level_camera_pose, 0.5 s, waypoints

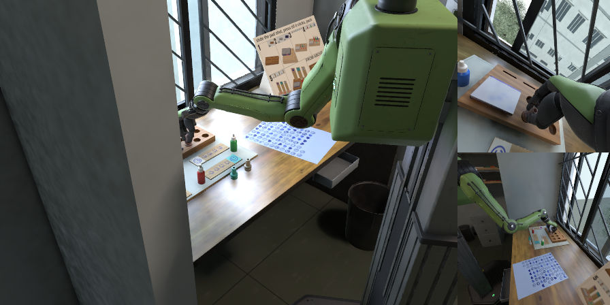R -154 740 1177, 0 100 1, -64 -1 77, 5, tips 16 34 124, 24 54 125, 6 55 125, -10 43 56. Base. Camera 1552, -1 57 82, 100 2 0
R461685544500600501436499577005t500500500i500500500m500500500r500500500 B500500500

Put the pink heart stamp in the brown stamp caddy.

R462687544498600503433497574000t501516495i497491497m499490495
